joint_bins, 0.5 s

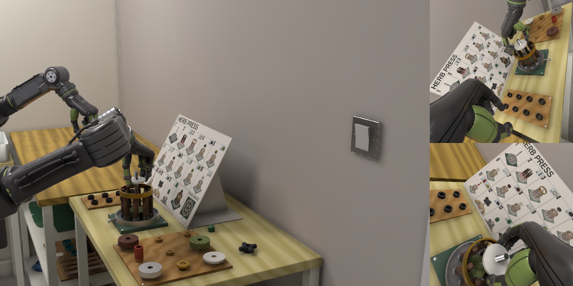R joints 120 31 -103 106 -94 63 -127, 490 -44 131, 1 -3 -100, 91 42 -1, 46, tips 15 14 125, 24 76 126, 6 74 125, -10 42 56, -22 42 51. L joints 114 66 -79 104 113 -82 -5, 425 246 214, 0 0 -100, -64 77 0, 12, tips 15 -28 124, 15 -66 126, 7 -43 74, -10 -40 66, -21 -39 60. Torso joints 290. Base. Camera -75 -1425 614, 50 83 -24, 86 -52 0

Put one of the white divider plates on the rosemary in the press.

127 128 121 131 123 122 133 84 128 128 128 128 128 128 128 128 128 128 128 128 128 128 128 128 128 128 128 128 128 128 30 128 128 128 128 128 128 128 128 128 128 128 128 128 128 128 129 128 128 128
